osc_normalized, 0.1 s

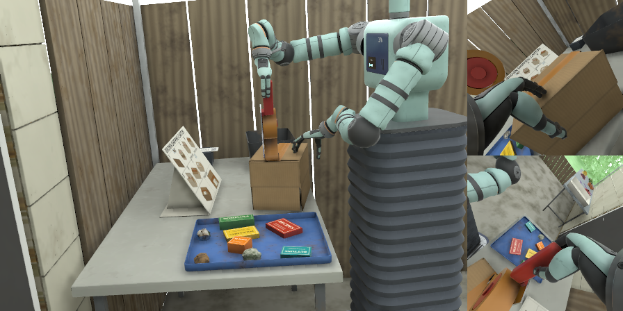R 439 -23 447, -4 -25 -97, 21 95 -25, 17, tips 12 24 104, 17 53 106, 4 55 105. L 285 -133 193, 18 -25 -95, -86 43 -28, 74, tips 13 4 105, 18 -82 106, 3 -84 105. Base. Camera 698 1579 660, -8 -96 -25, -99 10 -8

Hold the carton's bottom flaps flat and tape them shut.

[0.026, 0.065, -0.003, -0.059, 0.023, -0.001, 0.96, 0.000, 0.000, 0.000, 0.000, 0.000, 0.000, 0.000, 0.000, 0.000, 0.000, 0.000, 0.000, 0.000, 0.000, 0.000, -0.47, 0.000, 0.000, 0.000, 0.000, 0.000, 0.000, 0.000, 0.000, 0.000, 0.000, 0.000, 0.000]
